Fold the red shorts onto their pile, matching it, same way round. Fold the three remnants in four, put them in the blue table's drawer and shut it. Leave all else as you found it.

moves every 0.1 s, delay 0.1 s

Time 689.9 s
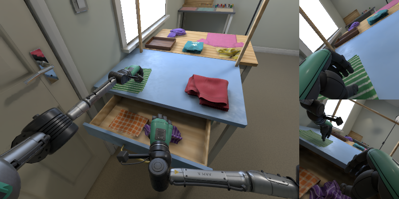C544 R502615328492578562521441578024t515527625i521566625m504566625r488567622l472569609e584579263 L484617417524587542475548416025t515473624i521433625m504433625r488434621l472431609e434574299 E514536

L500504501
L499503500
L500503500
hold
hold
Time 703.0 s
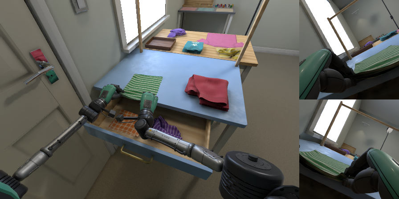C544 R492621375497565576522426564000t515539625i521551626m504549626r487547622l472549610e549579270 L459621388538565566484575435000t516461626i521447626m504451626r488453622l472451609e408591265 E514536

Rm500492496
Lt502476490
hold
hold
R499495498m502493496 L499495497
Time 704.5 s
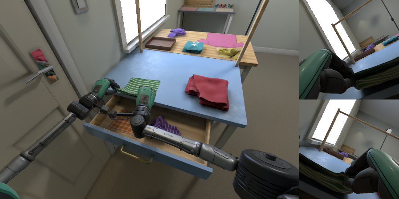C544 R490606368497565576522426564000t515541625i520551626m504549626r487547622l472549610e557579271 L456606381538565566484574435000t516460625i521447626m504451626r488453622l472451609e400588258 E514536

hold
hold
hold
hold
R499488498 L499487498
R498476496 L499475496
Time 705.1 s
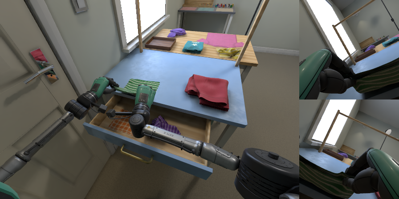C544 R489604367497565576522426564000t515541625i520551626m504549626r487547622l472549610e558578271 L456604380538565566484574435000t516460625i521447626m504451626r488453622l472451609e399586257 E514536

R499470495 L499470496
R499471496 L499471496
R498471497e505490506 L499471496
R498472496 L498472496
R498475493502500500500 L497475493501500499500
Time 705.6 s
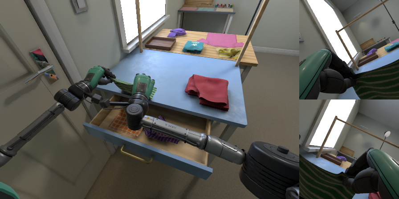C544 R488588365496565576522426564000t515541625i520551626m504549626r487547622l472549610e560575273 L455588378538565566484574435000t516460625i521447626m504451626r488453622l472451609e393581257 E514536

R497478490503500499500 L497478490502500498500
R496479489503501499500 L496479489503500499500
R496479489503501500500 L496479489503499499500
R496479489503501500500e500495503 L496479489503499499500
R496481488503500500500e500494503 L496481488503500499500
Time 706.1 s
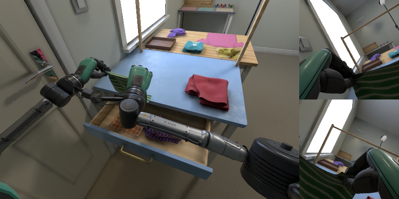C544 R486576360498561579522423560000t515541625i520551626m504549626r487547622l472549610e561573274 L453576373538562569486577438000t516460625i521447626m504451626r488453622l472451609e390578253 E514536

R494490485501500500500 L495490485
R493500482499500500500 L494500482499500500500
R492505480 L493506481498500500500
R492506481499500500500 L493506481498500501500
R493506481498500500500e499498502 L493505481
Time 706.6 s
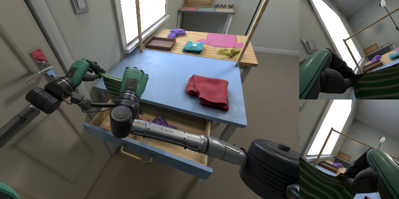C544 R483574351498561579522423560000t515541625i520551626m504549626r487547622l472549610e561574274 L449574364539561569486578438000t516460625i521447626m504451626r488453622l472451609e387576245 E514536

R493505481498499500500e500492505 L493505481498501501500
R494506484498500500500e500496503 L494506484
R495507486498500500500 L495507486498501501500
R495508487497499500500 L496508487498500501500
R496506487 L496507488498500501500
